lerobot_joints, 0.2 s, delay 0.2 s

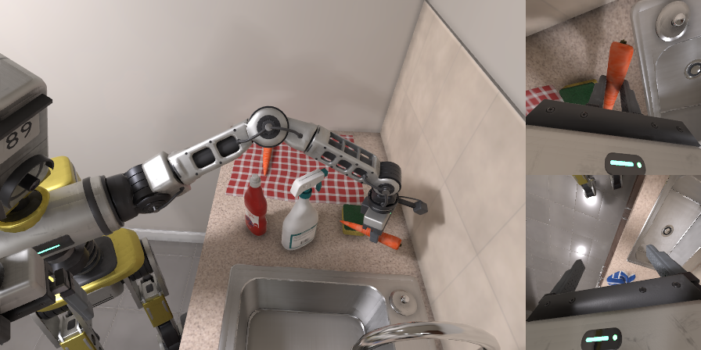R joints 153 -1 -113 67 -25 100 -120, 340 37 410, 0 0 -100, 0 100 0, 110. L joints -18 115 -29 58 -41 60 -18, 308 720 94, 10 11 -99, 46 -89 -5, 25. Torso joints 444. Base. Camera 589 215 822, -61 34 -72, 48 88 0
{"right_j1.pos": 153.0, "right_j2.pos": -0.5, "right_j3.pos": -113.0, "right_j4.pos": 67.1, "right_j5.pos": -24.9, "right_j6.pos": 100.2, "right_j7.pos": -120.1, "right_grip.pos": 100, "left_j1.pos": -18.3, "left_j2.pos": 115.0, "left_j3.pos": -28.9, "left_j4.pos": 58.0, "left_j5.pos": -40.9, "left_j6.pos": 59.8, "left_j7.pos": -17.5, "left_grip.pos": 23, "t1.pos": 444.4, "forward.pos": 0.0, "left.pos": 0.0, "turn_left.pos": 0.0}

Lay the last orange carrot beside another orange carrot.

{"right_j1.pos": 153.1, "right_j2.pos": -0.5, "right_j3.pos": -113.0, "right_j4.pos": 67.2, "right_j5.pos": -24.9, "right_j6.pos": 100.2, "right_j7.pos": -120.1, "right_grip.pos": 100, "left_j1.pos": -16.7, "left_j2.pos": 113.4, "left_j3.pos": -28.4, "left_j4.pos": 56.4, "left_j5.pos": -41.2, "left_j6.pos": 61.4, "left_j7.pos": -23.3, "left_grip.pos": 0, "t1.pos": 444.4, "forward.pos": 0.0, "left.pos": 0.0, "turn_left.pos": 0.0}
